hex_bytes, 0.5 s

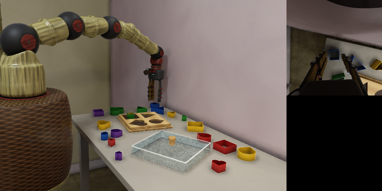R 81 384 1627, 0 100 0, 68 0 -73, 55. Base. Camera 446, 0 22 98, 100 -2 0

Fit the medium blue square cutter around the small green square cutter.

7DC806888800800800955800800800
